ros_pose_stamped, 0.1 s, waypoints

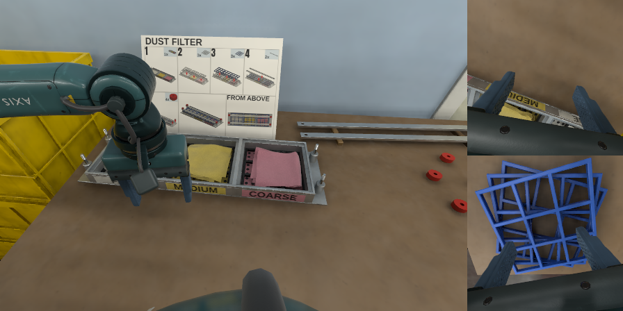R 327 -683 93, 0 0 -100, 98 22 0, 82. L 346 160 134, 0 1 -100, -19 98 1, 80. Base. Head 6 43. Camera 112 8 465, 73 7 -68, 10 -100 0
right_pose: {position: {x: 0.3269, y: -0.6832, z: 0.0931}, orientation: {x: 0.626, y: 0.780, z: -0.001, w: 0.002}}
right_gripper: {position: 0.0816}
left_pose: {position: {x: 0.3460, y: 0.1598, z: 0.1338}, orientation: {x: -0.098, y: 0.995, z: 0.004, w: 0.001}}
left_gripper: {position: 0.0799}
base: {forward: 0.0000, left: 0.0000, turn_left: 0.000}
head: {pan: 0.099, tilt: 0.751}

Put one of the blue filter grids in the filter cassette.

right_pose: {position: {x: 0.3267, y: -0.6860, z: 0.0927}, orientation: {x: 0.624, y: 0.781, z: -0.003, w: 0.004}}
left_pose: {position: {x: 0.3460, y: 0.1608, z: 0.1338}, orientation: {x: -0.093, y: 0.996, z: 0.002, w: 0.000}}
left_gripper: {position: 0.0827}
base: {forward: 0.0001, left: 0.0003, turn_left: 0.000}
